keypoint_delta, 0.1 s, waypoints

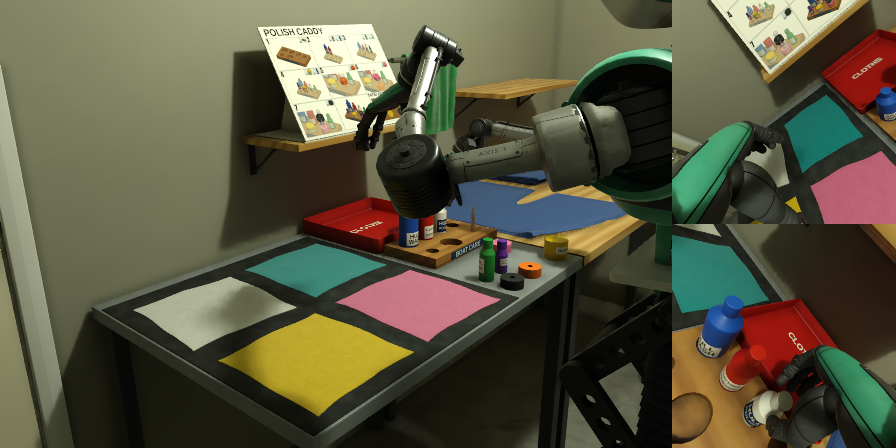R 261 449 1585, 0 100 0, -95 0 31, 38, tips 14 21 124, 22 73 126, 4 73 126, -12 74 122, -28 76 109. L 107 229 1216, 0 100 0, 74 0 -67, 96, tips 15 12 123, 21 -106 124, 4 -106 125, -12 -107 122, -28 -104 102. Base. Camera 1365, -1 30 95, 100 3 0

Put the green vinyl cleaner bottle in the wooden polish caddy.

R500485500505500499496501502t500499500i500500500m500501500r500500500l500499500 L500499500501500500501501500 B500500500
